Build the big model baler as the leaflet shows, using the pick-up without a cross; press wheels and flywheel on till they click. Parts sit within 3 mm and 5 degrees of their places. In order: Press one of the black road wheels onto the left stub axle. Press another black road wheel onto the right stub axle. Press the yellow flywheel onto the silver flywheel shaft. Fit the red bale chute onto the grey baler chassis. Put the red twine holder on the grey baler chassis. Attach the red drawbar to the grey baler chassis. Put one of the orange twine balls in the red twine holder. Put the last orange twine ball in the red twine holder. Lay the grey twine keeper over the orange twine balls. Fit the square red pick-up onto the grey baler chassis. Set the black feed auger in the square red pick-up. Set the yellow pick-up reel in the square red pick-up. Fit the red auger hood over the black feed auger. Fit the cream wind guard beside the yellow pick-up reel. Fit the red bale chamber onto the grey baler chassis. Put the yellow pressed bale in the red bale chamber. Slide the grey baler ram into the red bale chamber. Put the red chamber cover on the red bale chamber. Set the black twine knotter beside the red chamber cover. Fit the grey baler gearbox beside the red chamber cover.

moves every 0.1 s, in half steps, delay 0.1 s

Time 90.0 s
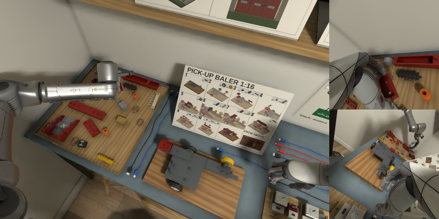C557 R597677289499600500409499541039t514523634i525579635m506579635r489579631e604626197 L442688404500600501531501405058t512487634i526412636m507412636r489454560e371621337

L566486399497522500500t501480497m500510498e508508503
L566486399497522500500t501478497i499511499m500511498e514510506
L566486399497520500500t502473496i499513498m500514497
L567484397499522499500t502470495i499515498m500515497
L566486396497522500500t502470494m499515496
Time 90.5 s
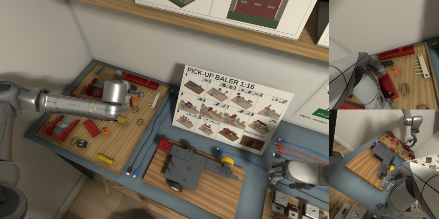C557 R597677289499600500409499541039t514523634i525579635m506579635r489579631e604626197 L458685378500600500512500401058t512487634i526413635m507412636r489454560e374624338

L564486397497522500500t502470494
L566486399497522500500t502470494e551530515
L569486399497522500500t502471495m500514497e559530517
L567488397497522500500t502471495e571536515
L567488397497522500500t502472495i499513498e575540513
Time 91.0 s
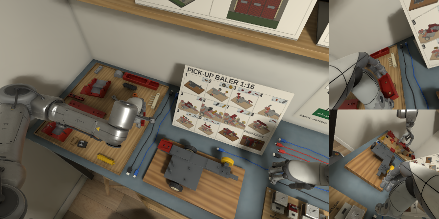C557 R597677289499600500409499541039t514523634i525579635m506579635r489579631e604626197 L475682352500600500493500400058t512487634i526413635m507413635r489454560e386632341

L566488399500522500500t502473495m499513497e583540511
L566490399500522500500t502474496i498512499e592540508
L566490399499522501500t502475496m499512498e598538505
L564490397497522500500t502475497e603536499
L562490400497520500500t502475496e605530495
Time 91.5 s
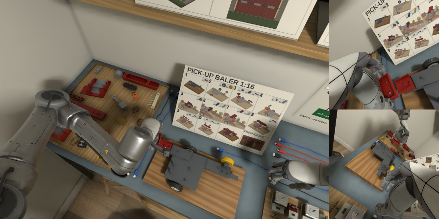C557 R598677289499600500409499541039t514523634i525579635m506579635r489579631e604626197 L492679326499600500473499404058t512487634i525413636m507412636r489454560e410642342

L554494410499518501500t502474496m500513497e599506501
L547500425499516501500t502473495i499513498e583488505
L532506449500512500500t502472495i499514498m500514497e555488502
L514510472499506499500t502471495e525500497
L503508489t502471495
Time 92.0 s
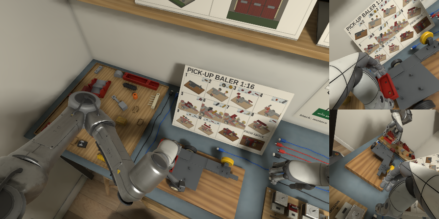C557 R598677289499600501409499541039t514523634i525579635m506579635r489579631e604626197 L504679307499600500461500408058t512487634i525413635m507412636r489454560e429643341

Lt502471495
Lt502471495
Lt502471495
L499498499500502500500t502472495
Lt502472495
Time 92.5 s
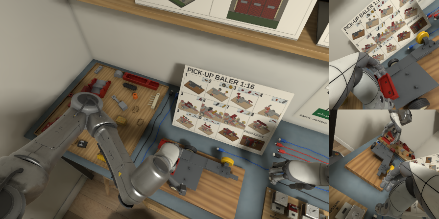C557 R598677289499600501409499541039t514523634i525579635m506579635r489579631e604626197 L504680306499600499460499408058t512487634i525413635m507412636r489454560e429643341

L497500500t502472495
L496502501501500501500t502471495
L497508503504500501500t502472495
L499512501504500501500t502472495
L497518500t502472495
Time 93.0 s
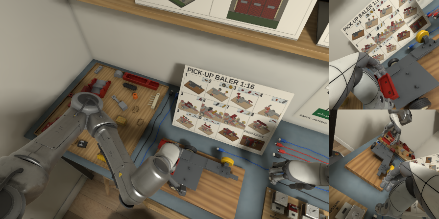C557 R598677289499600501409499541039t514523634i525579635m506579635r489579631e604626197 L504682307498600501460500409058t512487634i525413635m507412636r489454560e429644341

L497524500t502472495
L497530500t502472495
L499532499t502472495
L497534497t502472495
L499532499t502472495e494506497
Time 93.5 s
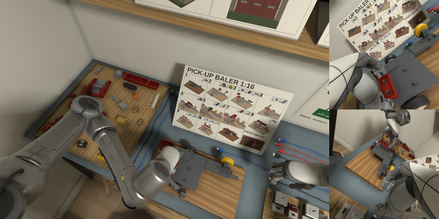C557 R598677289499600501409499541039t514523634i525579635m506579635r489579631e604626197 L504690307498600501460500408058t512487634i525413635m507412636r489454560e427647339

L497526500t502472495
L497516500t502472495
L499508499t502472495
Lt502472495
Lt502472495
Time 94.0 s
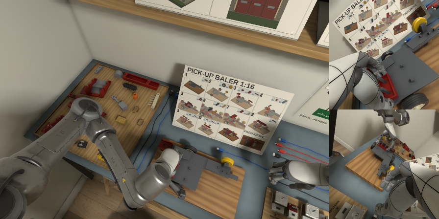C557 R598677289499600501409499541039t514523634i525579635m506579635r489579631e604626197 L504694307498600501460500408058t512487634i525413635m507412636r489454560e426648339

Lt502472495
Lt501472495
Lt501486499i500507500m500507499
Lt500499500i500500501m500501500
L497498500t500501500i500499500m500499500
hold
Lt500500499i500499499m500499500
L497498497t500501500i500499500m500499500
Lt499504500i500495500m500495500r500500501
Lt499505500i500495500m500495500r500502505
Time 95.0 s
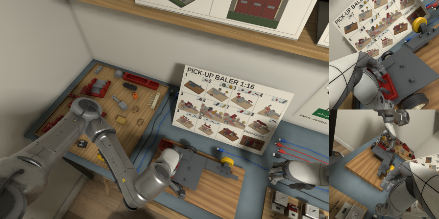C557 R598677289499600501409499541039t514523634i525579635m506579635r489579631e604626197 L504694307498600501460500409064t512490634i526410635m507410636r489454560e426648339

Lt500502500r500503507
L497494500i500499500r500503507
L497484500r500501506
L497470500
L497454500r500499503
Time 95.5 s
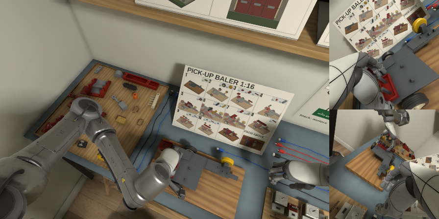C557 R598677289499600501409499541039t514523634i525579635m506579635r489579631e604626197 L504692307498600501460500409071t511493634i526406635m507405636r489457569e427647339

L489448508500502500500
L473452521500508500500r500500501e469458522
L459468532500514500500t501496500i500503500m500504500e428492506
L450484541500516500500t501492500i500507500m500507500e393580454
L442498546500516500500t502490500i500510500m500510499e381642404
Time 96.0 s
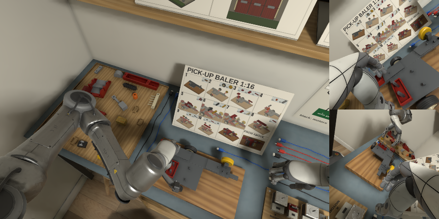C557 R598677289499600501409499541039t514523634i525579635m506579635r489579631e604626197 L499681312498600501453500411067t512491634i526407635m507407636r489457571e414649339

L430504555501518499500t502489501i500511500m500511500e382656366
L417506567501522499500t502489501i500511500m500511500e388640346
L407508577501526499500t502491500i500511500m500511500e395596359
L403510581503526500500t502491500i500507500m500506500e386530410
L403510581504526499500t501496500i500505500m500505500e376472459
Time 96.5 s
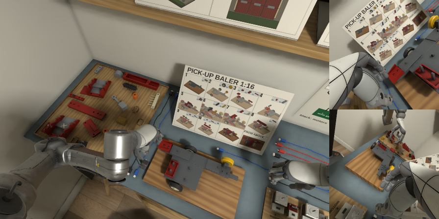C557 R598677289499600501409499541039t514523634i525579635m506579635r489579631e604626197 L480682328499600499436499423034t514475634i526425636m507425635r489457571e384675308

L406508581504526499500t501497500i500504500m500504500
L406506578501526499500t500497499m500503499
L407504577501526499500t501486496i499507498m500507497r500500498
L406504576500522497500t500499500i500501500m500501500r499500500
L405504574500516497500t500495499i500503499m500503500r500500499
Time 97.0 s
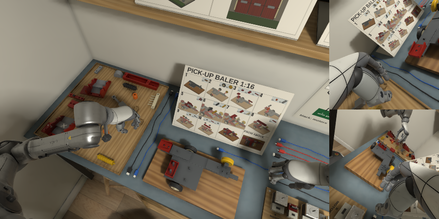C557 R597677289499600501409499541039t514523634i525579635m506579635r489579631e604626197 L456684349500600501420500440016t516464632i525432635m507432634r489457570e355657304

L405506571500506500500t499506502i500497501m500497502r500500501e444448480
L403508567500494500500
L402510563500484500500
L399512560501476501500
L398512559501470501500
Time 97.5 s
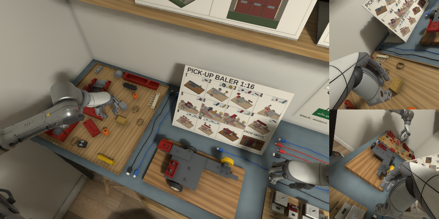C557 R597677289499600500409499541039t514523634i525579635m506579635r489579631e604626197 L432686368501600500421500439023t515469634i525430635m507429636r489457571e342647297

L398512559501468501500
L399512557501468501500
L401512559501468501500
L401512559501468501500
L399514557501468501500
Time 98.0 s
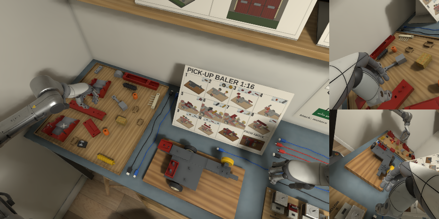C557 R597677289499600500409499541039t514523634i525579635m506579635r489579631e604626197 L406690384501600500441501420023t515469634i525430635m507429636r489457571e338646292

L402514554500468503500
L408516552500470503500
L416516549503470503500
L420520545503472503500
L436518535501476501500
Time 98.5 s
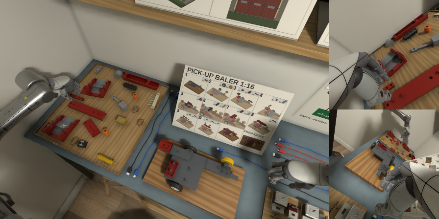C557 R597677289499600500409499541039t514523634i525579635m506579635r489579631e604626197 L382694399501600500464500407023t515469634i525430635m507429636r489457571e339646293

L455512522501482501500
L477506511501490501500
L491500503
hold
hold
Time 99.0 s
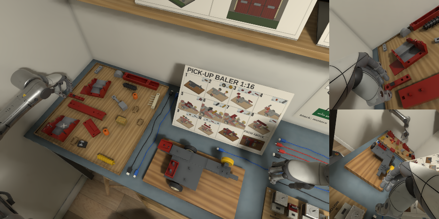C557 R597677289499600500409499541039t514523634i525579635m506579635r489579631e604626197 L373696404500600500474500403023t515469634i525430635m507429636r489457571e341647294

hold
L507508507500506500500t500499500i500501500m500501500
L513518516499512501500
L514534520499516501500
L511546517500514500500
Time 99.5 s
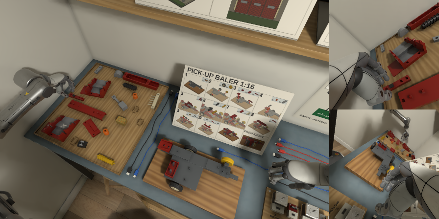C557 R597677289500600500409499541039t514523634i525579635m506579635r489579631e604626197 L375701407500600499467499406022t515468634i525431635m507430636r489457571e343647298

L508544509501510499500
L504532501t500498500i500502500m500502500
L500518497t501495500i500505500m500506500
L500508497
L500502497t501495500i500505500m500505500
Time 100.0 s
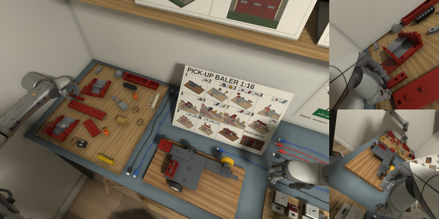C557 R597677289500600500409499541039t514523634i525579635m506579635r489579631e604626197 L376709408500600500463500407015t516466635i525434636m507435636r489457571e346650300

L500504497t500497499i500501499m500501499
Lt501490497i500504498m500504498r500500498
Lt502484494i499507497m499507496r500500497
L500502497t502483494r500500497
L501500499t501483495i499508498m499507497r500500497
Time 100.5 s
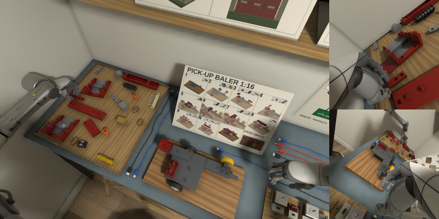C557 R597677289499600500409499541039t514523634i525579635m506579635r489579631e603626197 L376709408500600500463500407011t516464634i525436635m507436635r489457569e346650300

L501496499t501484495r500500497
Lt501484495r500500497
L500496497t501487496i499507498m500506498r500499497
Lt501489497i499505498m500504498r500499497
Lt501489497r500499497
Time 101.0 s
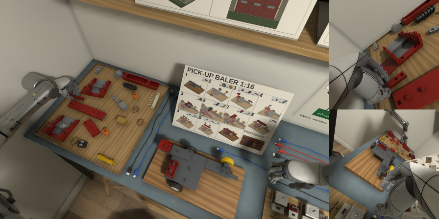C557 R597677289500600500409499541039t514523634i525579635m506579635r489579631e604626197 L376709408500600500463500407011t516464634i526436635m507436635r489456564e346650299

Lt501489497r500499497
L500494497t501489496
L504482496500502500500t500489496r500499499
L511466492501504501500t500489497r500498499
L527448482501512501500t500489497
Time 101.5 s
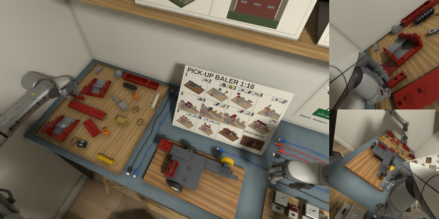C557 R597677289499600500409499541039t514523634i525579635m506579635r489579631e604626197 L377705408500600500462500408012t516464634i526435635m507436635r489454561e345649299

L544440471500522500500t500489497
L567442460499534499500t501487496i499507498m500505498e486474503
L581452451497540500500t501486496m500506498
L594468444499546499500t501484495i498508497m499507497
L599478441499548499500t501484495m499507497
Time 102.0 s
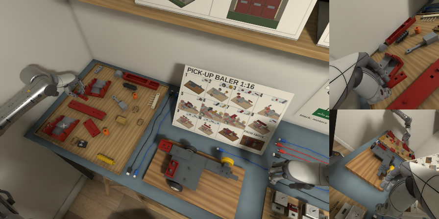C557 R597677289499600500409499541039t514523634i525579635m506579635r489579631e604626197 L394693398499600501437500422011t516463634i526435635m507436635r489453560e341643299

L601484440499550499500t501485495
L602486441499550499500t501485495
L604488440499552499500t501485495
L604486440499552499500t501484495
L602486439499550499500t501484495
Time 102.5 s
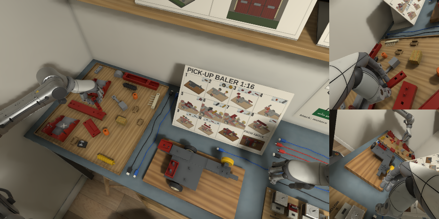C557 R597677289500600500409499541039t514523634i525579635m506579635r489579631e604626197 L420690383499600501410499457011t516463634i525435635m507436635r489453560e343641304

L602486439499550499500t500485495
L604486437499550499500t500485495
L605486439499552499500t500485495
L604488440499550499500t500485495e559520551
L604488440499550499500t500485495e567524551
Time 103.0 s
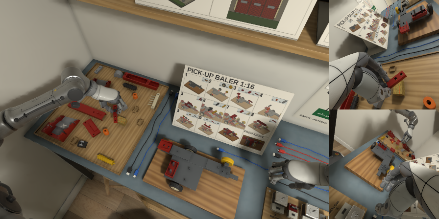C557 R597677289500600500409499541039t514523634i525579635m506579635r489579631e604626197 L446688367499600501400499500011t516463634i525435635m507436635r489453560e353642315

L602486439499550499500t500485495e575524553
L602486439499552499500t500485495
L602486439499550499500t500485495
L604486440499550499500t500485495
L602486439499550499500t500485495
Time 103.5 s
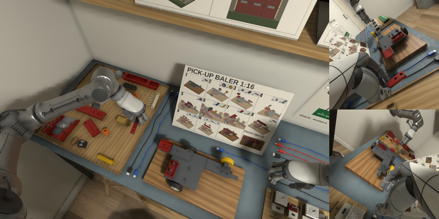C557 R597677289500600500409499541039t514523634i525579635m506579635r489579631e604626197 L472685352499600501410499544011t516463634i525435635m507436635r489453560e373647328

L601486440499550499500t500485495
L601486440499550499500t500485495
L601486440499548499500t500485495
L601488440500548500500t499485495
L599488439500550500500t499485495
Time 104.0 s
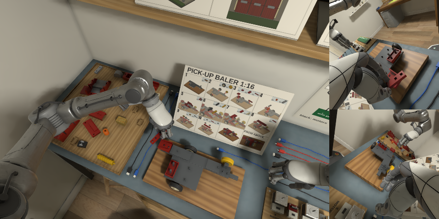C557 R597677289500600500409499541039t514523634i525579635m506579635r489579631e604626197 L498682337500600501438499578011t516463634i525435635m507436635r489453560e403650337

L598486440500550500500t499485495
L599486441499548499500t499485495
L599486441499548499500t499485495
L598488440501548499500t499485495
L599486439501548499500t499485495m500506498
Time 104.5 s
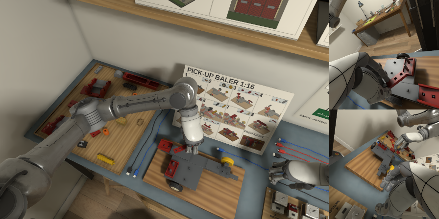C557 R598677289499600500409499541039t514523634i525579635m506579635r489579631e604626197 L524680322500600500478500598011t516463634i525435635m507436635r489453560e438646338

L598488440501548499500t499485495
L598490440500550497500t499485495e640444466
L597496441500548497500t499485495e638436457
L594506444501546499500t499485495e635426446
L588520444501546499500t499485495e632422432
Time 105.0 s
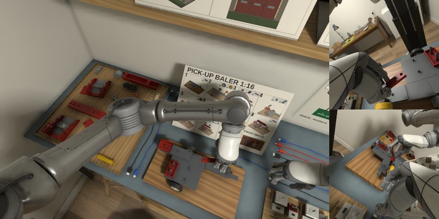C557 R598677289499600500409499541039t514523634i525579635m506579635r489579631e604626197 L550679306500600500522500598011t516463634i525435635m507436635r489453560e473632328

L577530453501540499500t499485495e624430418
L561538462500530497500t499485495e604456409
L538536476500520497500t498485495
L516528487503510497500t498485495
L501516496503504497500t498485495
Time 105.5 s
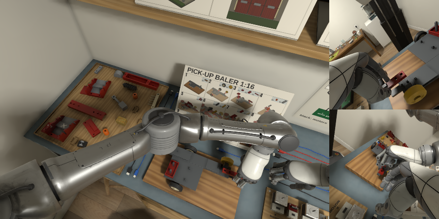C557 R598677289499600501409499541039t514523634i525579635m506579635r489579631e604626197 L565688298500600500545501589011t516463634i525435635m507436635r489453560e495623309

Lt498485495
Lt498485495
Lt498485495
Lt498485495
Lt498485495
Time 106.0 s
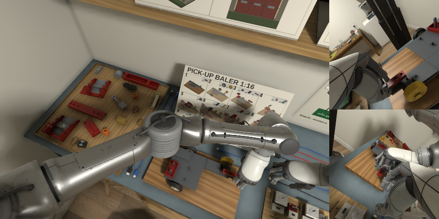C557 R598677289499600501409499541039t514523634i525579635m506579635r489579631e604626197 L565689298501600500546499589011t516463634i525435635m507436635r489453560e496623309

L492498500t498485495
L490498501t498485495
Lt498485495m499507497
Lt498485495
L494498497t498485495
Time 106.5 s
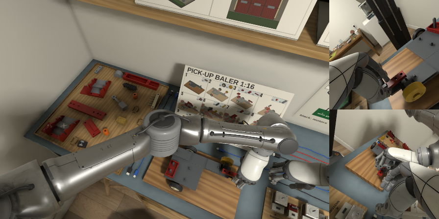C557 R598677289499600501409499541039t514523634i525579635m506579635r489579631e604626197 L565689298501600500546499589011t516463634i525435635m507436635r489453560e495623309

Lt498485495
Lt498485495
L496500501499502501500t498485495
L494502503500504503500t498485495
L496502501500504503500t497485495
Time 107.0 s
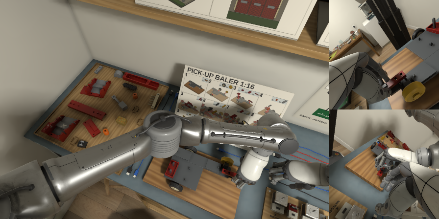C557 R598677289499600501409499541039t514523634i525579635m506579635r489579631e604626197 L565690299499600500547500588011t516463634i525435635m507436635r489453560e496623308

L496502501500504503500t497485495e521488470
L494504500t497485495e519486476
L494508500t497485495e513488479
L493512499t497485495e514496477
L494516497t497485495e513500473
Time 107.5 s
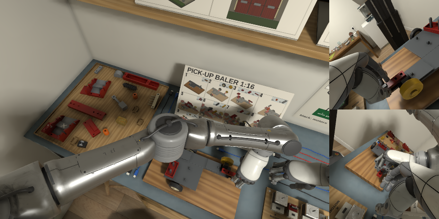C557 R598677289499600501409499541039t514523634i525579635m506579635r489579631e604626197 L565692299498600500548501588011t516463634i525435635m507436635r489453560e499621304

L494512497t497485495e514500475
L494506500t497485495e511498477
L493500499t497485495e507498485
Lt497485495
Lt497485495
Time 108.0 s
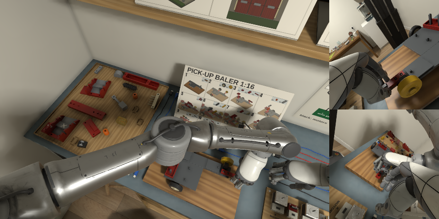C557 R598677289499600501409499541039t514523634i525579635m506579635r489579631e604626197 L565694299498600500548501587011t516463634i525435635m507436635r489453560e500621303

Lt497485495
Lt496485495
Lt497486496i500507498m500506498
Lt498494498i500503499m500503499
L493496499t500501500i499500500m499500500
Li499499500m500499500
Lm500499500
Lt500501500i500499500m500499500
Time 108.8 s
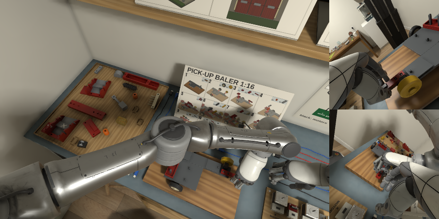C557 R598677289499600501409499541039t514523634i525579635m506579635r489579631e604626197 L565694299498600500548501588015t516465634i525433635m507435635r489453560e500621303

Lt500502500i500498500m500498500
Lt499505500i500494500m500493500r500501502
Lt499505500i501495500r500502505
L492496497i501497500r500501506
L490496496r500501506
Lr500501505
